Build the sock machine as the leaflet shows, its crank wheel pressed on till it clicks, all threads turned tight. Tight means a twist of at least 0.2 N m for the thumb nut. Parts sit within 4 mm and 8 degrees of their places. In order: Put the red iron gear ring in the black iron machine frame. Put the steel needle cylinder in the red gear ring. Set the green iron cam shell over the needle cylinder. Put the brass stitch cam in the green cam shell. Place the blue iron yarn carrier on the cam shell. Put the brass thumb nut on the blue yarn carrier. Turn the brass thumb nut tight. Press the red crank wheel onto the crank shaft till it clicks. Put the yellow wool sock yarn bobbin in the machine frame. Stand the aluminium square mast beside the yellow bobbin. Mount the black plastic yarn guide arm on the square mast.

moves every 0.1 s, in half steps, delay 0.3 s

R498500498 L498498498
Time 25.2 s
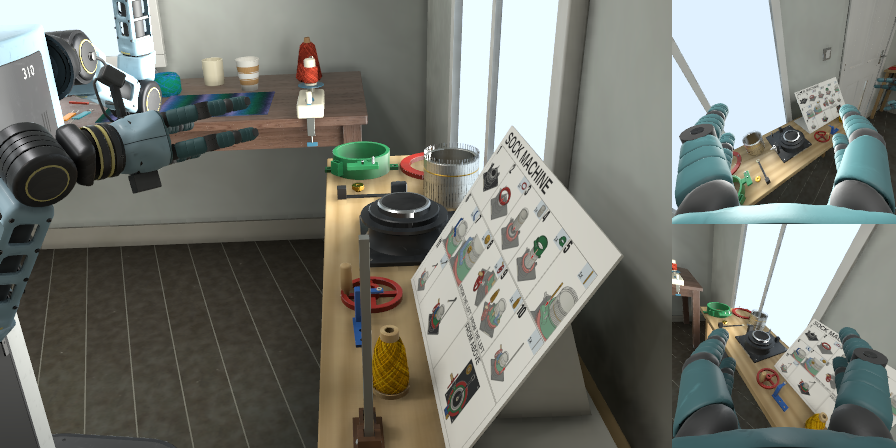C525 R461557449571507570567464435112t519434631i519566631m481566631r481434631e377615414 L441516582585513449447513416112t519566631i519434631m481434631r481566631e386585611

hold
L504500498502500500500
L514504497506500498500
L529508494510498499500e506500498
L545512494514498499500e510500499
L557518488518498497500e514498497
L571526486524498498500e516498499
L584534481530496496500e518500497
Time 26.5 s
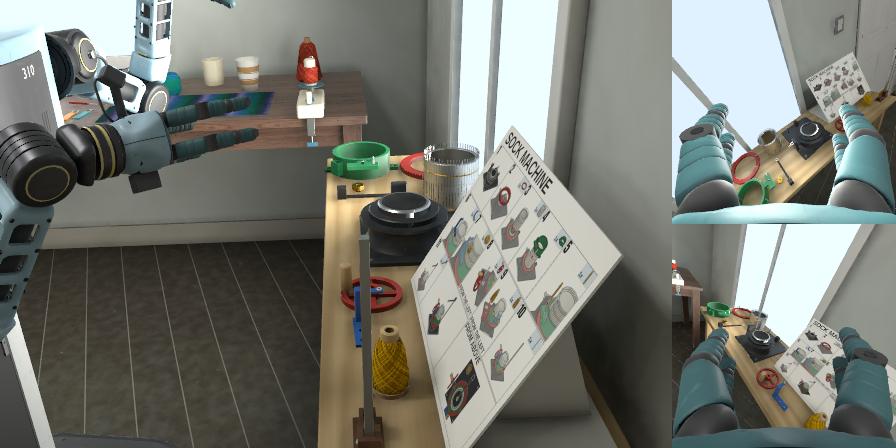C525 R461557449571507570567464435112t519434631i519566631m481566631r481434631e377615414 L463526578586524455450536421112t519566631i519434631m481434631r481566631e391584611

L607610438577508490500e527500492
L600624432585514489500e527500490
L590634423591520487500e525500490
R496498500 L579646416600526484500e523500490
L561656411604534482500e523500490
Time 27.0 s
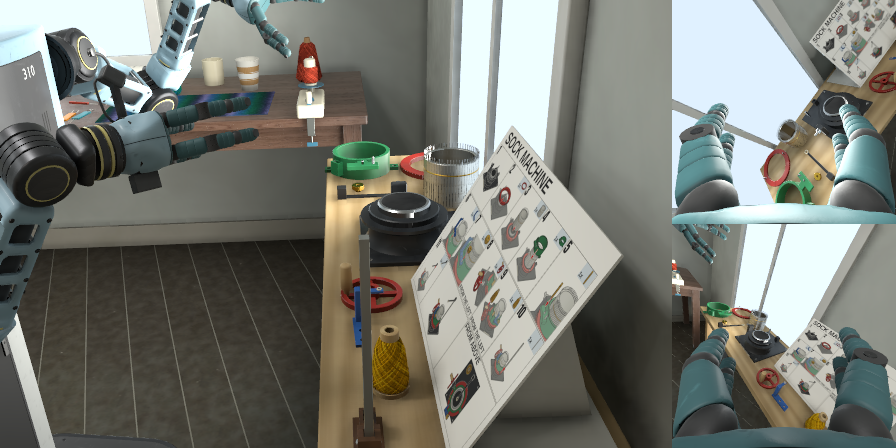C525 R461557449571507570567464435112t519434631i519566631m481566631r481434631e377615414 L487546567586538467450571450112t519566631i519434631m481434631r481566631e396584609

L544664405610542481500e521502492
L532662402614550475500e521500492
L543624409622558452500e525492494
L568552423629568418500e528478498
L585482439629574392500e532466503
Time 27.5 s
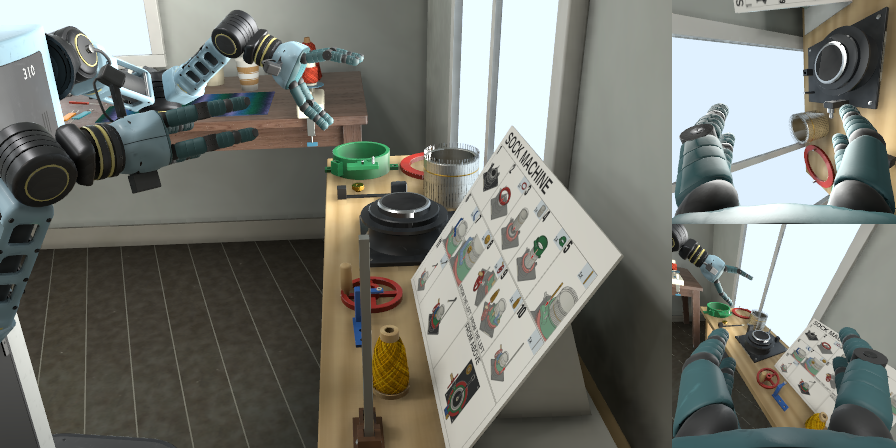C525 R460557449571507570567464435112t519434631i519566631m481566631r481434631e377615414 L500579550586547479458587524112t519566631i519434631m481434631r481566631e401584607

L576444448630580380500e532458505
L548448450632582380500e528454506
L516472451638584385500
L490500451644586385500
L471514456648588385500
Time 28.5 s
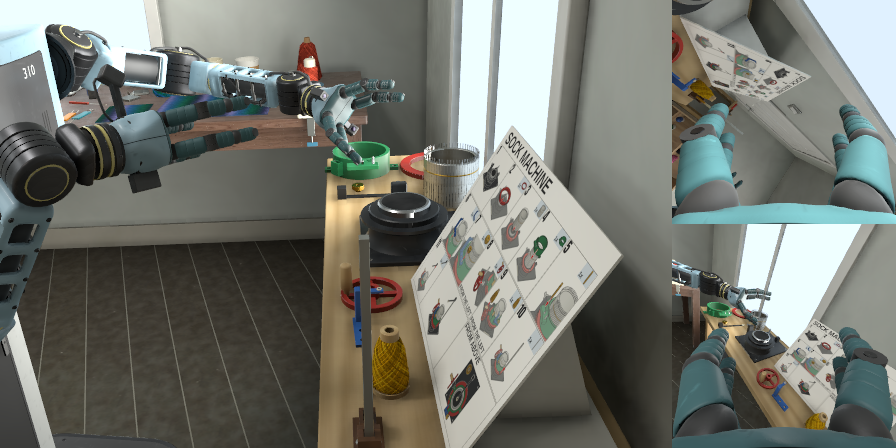C525 R460557449571507570567464435112t519434631i519566631m481566631r481434631e376615414 L510581526555513418550416520112t519566631i519434631m481434631r481566631e413569607

L432622549626600454500e544454473
L445608582621590470500e538454475
L461582607612580481500e538454473
L476554621601566490500e530456476
L484530619589554495500e524460480
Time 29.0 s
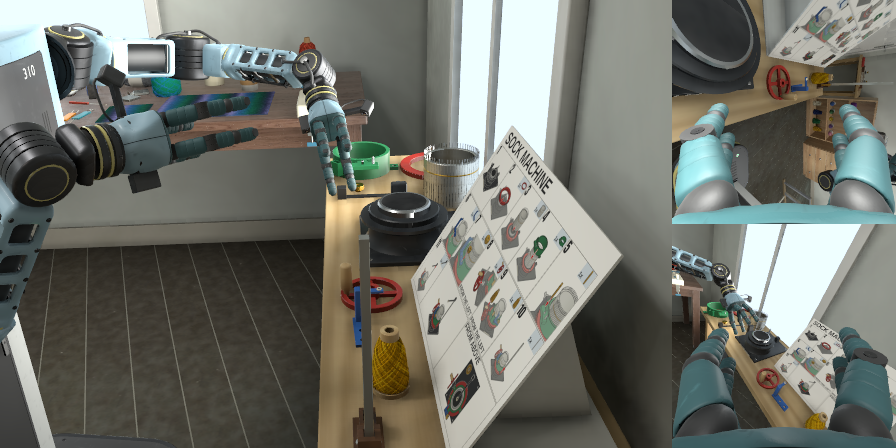C525 R460557449571507570567464435112t519434631i519566631m481566631r481434631e377615414 L496604530513572432484434427112t519566631i519434631m481434631r481566631e421560603

L491510610576542498500e522464482
L495498592562532501500
L498492570546522502500
L498492546530514502500
L498492524
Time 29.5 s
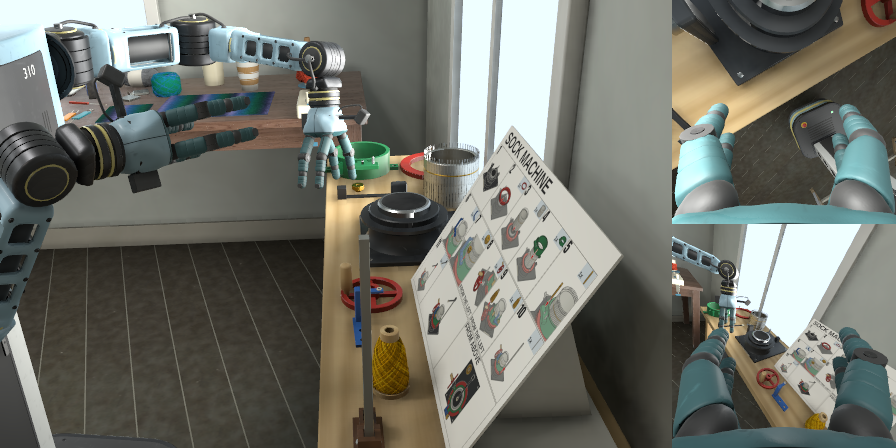C525 R460557449571507570567464435112t519434631i519566631m481566631r481434631e376615414 L492613555500599483450486414112t519566631i519434631m481434631r481566631e425553600

L497496508508502501500
hold
hold
hold
hold
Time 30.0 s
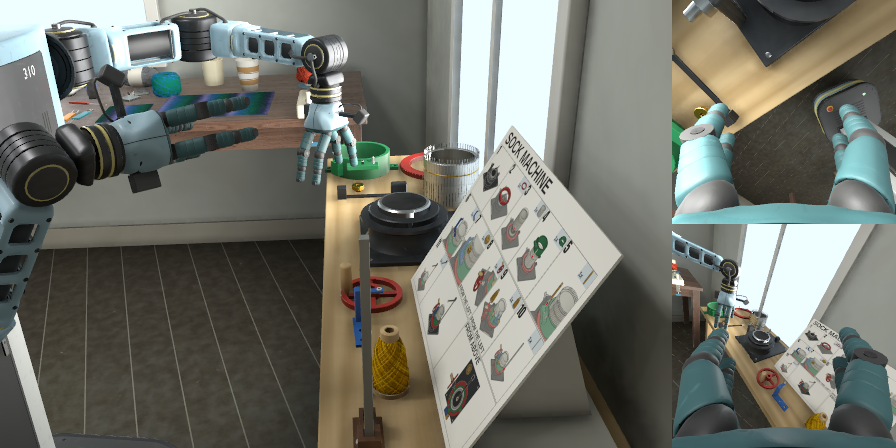C525 R460557449571507570567464435112t519434631i519566631m481566631r481434631e376615414 L492612561498600497445496416112t519566631i519434631m481434631r481566631e426551599

hold
L496496500
hold
hold
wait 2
B505504502
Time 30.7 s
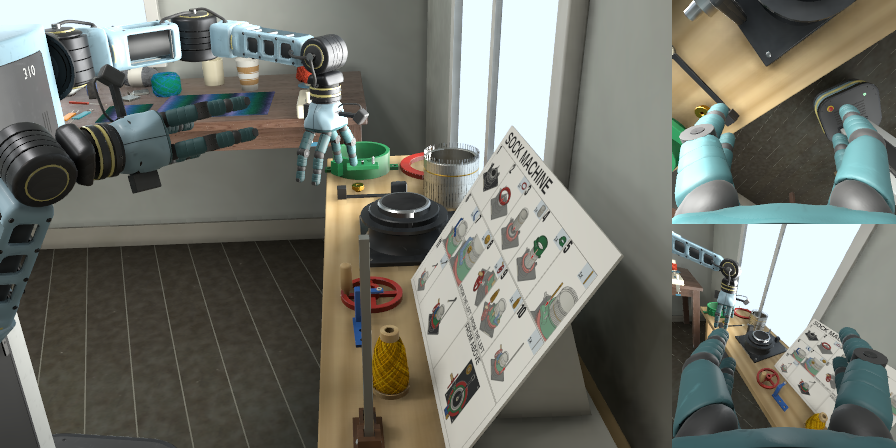C525 R460557449571507570567464435112t519434631i519566631m481566631r481434631e376615414 L492611561498600497446497416112t519566631i519434631m481434631r481566631e426551599

B513511505
B524520509
B534528513
B542535516
R504500504 B548539518
B551542518
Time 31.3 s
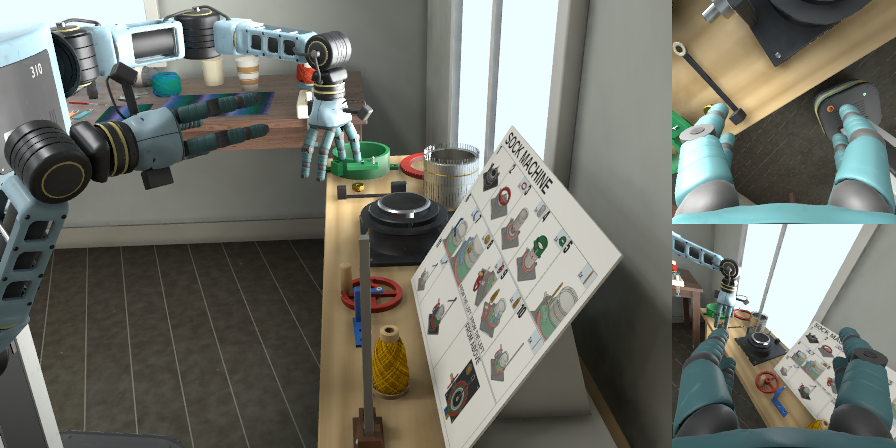C525 R467557455570507571568464436112t519434631i519566631m481566631r481434631e388615420 L497611567499600497447497415112t519566631i519434631m481434631r481566631e433551606

B551542519
B548541518
B544537517
B538532514
B530525512
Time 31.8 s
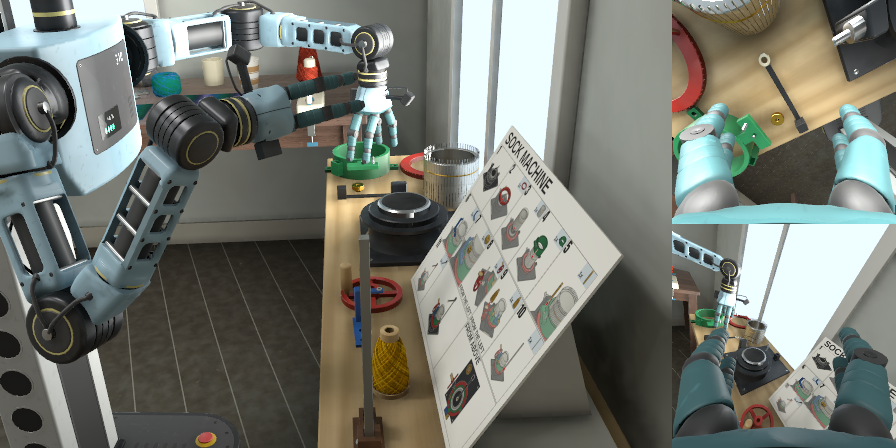C525 R498557481565507575572464441112t519434631i519566631m481566631r481434631e420615441 L520612595498600497453496412112t519566631i519434631m481434631r481566631e452551629

B520516508
B509507504
hold
hold
hold
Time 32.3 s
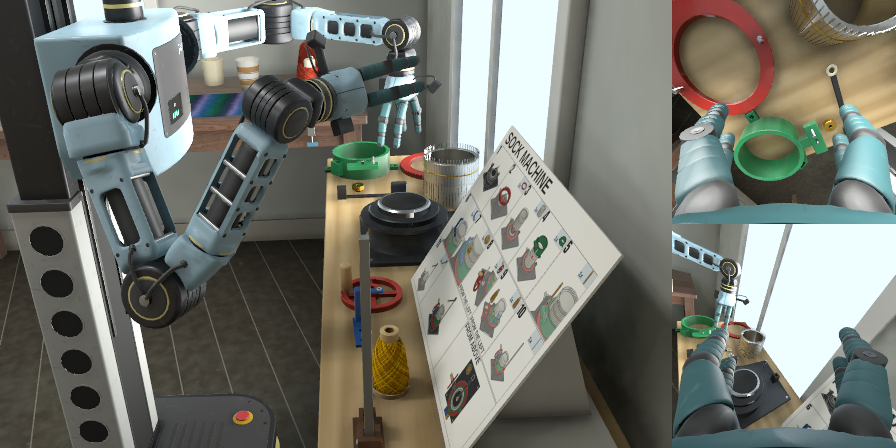C525 R516557499562508578575464444112t519434631i519566631m481566631r481434631e436615453 L533612614498600497456496410112t519566631i519434631m481434631r481566631e462551643

hold
hold
hold
hold
R502498490496508518500t500504500i500496500m500496500r500504500 L498488491t500495500i500505500m500505500r500495500
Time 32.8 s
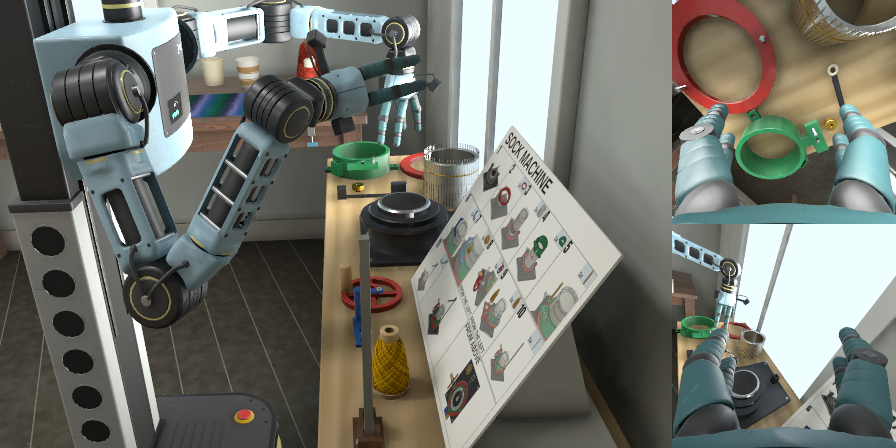C525 R515557498562507578574464444112t519434631i519566631m481566631r481434631e436615453 L532611613498600497456496410112t519566631i519434631m481434631r481566631e462551642

R510496482493518535500t500512500i500488500m500488500r500512500 L499480485t500488500i500512500m500512500r500488500
R518494473488526549500t500512500 L502472480t500488500i500512500m500512500r500488500
R521494470487530554500t500511500i500489500m500489500r500511500e581444455 L501466476t500489500i500511500m500511500r500489500
R521494470487532554500t500511499i500490499m500490499r500510499e584436460 L502460472t500489500i500511500m500511500r500489500
R519494469489534555500t500511500i500489500m500489500r500511500e585430466 L500454469t500489500i500511500m500511500r500489500
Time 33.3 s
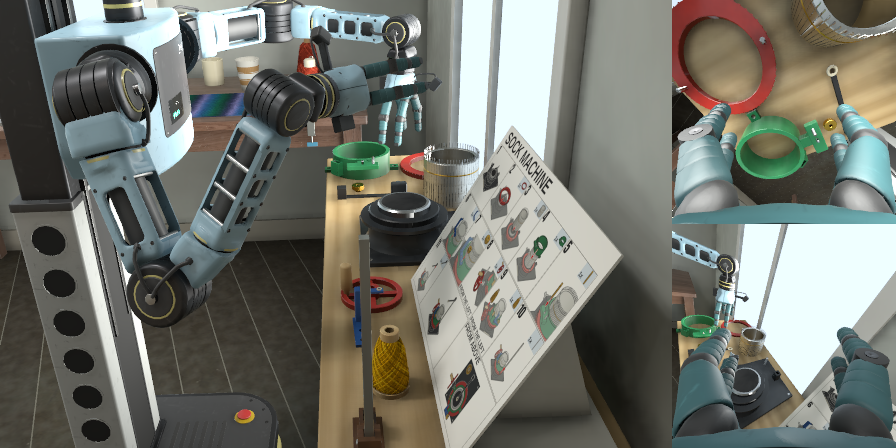C525 R516557497565517574575471441101t519442632i519559632m481559632r481441632e442611448 L532610612499600497456497410101t519558631i519441631m481441632r481559632e463550642

R519494469487538552500t500511500i500489500m500489500r500511500e578422461 L504450470t500489500i500511500m500511500r500489500
R519494469488540551500t500512500i500488500m500488500r500512500e568410449 L505448475t500489500i500511500m500511500r500489500
R519494467486542548500t500505500i500489500m500489500r500511500e556398438 L512450492t500489500i500511500m500511500r500489500
R519496467486544546500t500505500i500496500m500496500r500504500e545392438 L516456511t500488500i500511500m500511500r500489500
R517498467487546544500i500496500m500496500r500504500e539392451 L520472533t500489500i500512500m500512500r500488500
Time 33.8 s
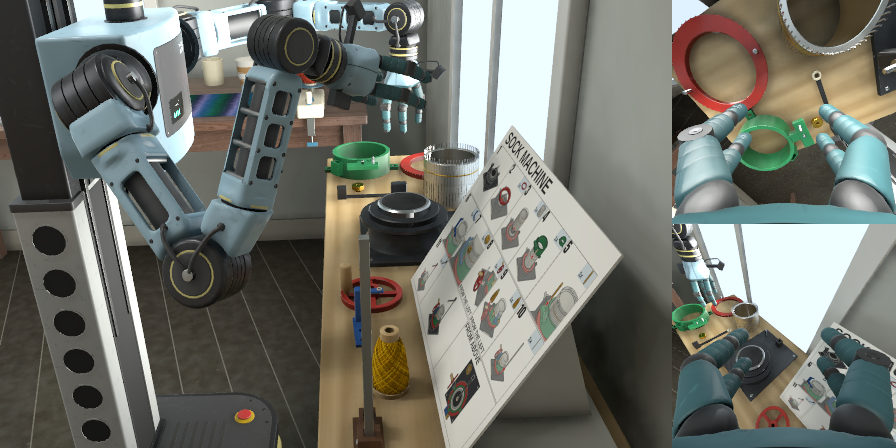C525 R521557491567549555566493425068t519459631i519543631m481543631r481457631e458597440 L533601606499600497456497410068t519541631i519457631m481457631r481543631e465547640

R519498469485548544500t500509498i500489498m500489498r500511498e538394465 L519486547t500494500i500511500m500511500r500489500
R518498471485548542500t500501500i500497500m500497500r500503500e537398481 L520500553t500496500i500506500m500506500r500494500
R520498471485548542500e535400491 L520510551t500496499i500505499m500505499r500495499
R518498473486544538500t500497501e529410498 L522524543t500489497i500514496m500514496r500486496
R515498475487540534500i500502500m500502500r500498500e522420501 L522534533t500499500i500502500m500502500r500498500
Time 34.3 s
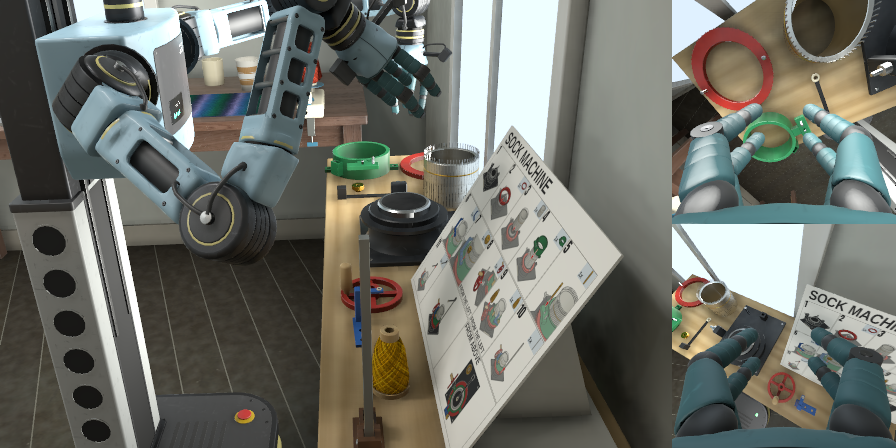C525 R525557484560575528540502408047t519469630i519532631m481532631r481468631e467575430 L537594611498600497456496410038t519526631i519473632m481473632r481527632e466546638

R510498482492526521500e514450503 L518544520
Re506474501 L515550507t500505501
R499500496500504502500 L513554495
L511556486m500498500r500502500
L512554482i500499500
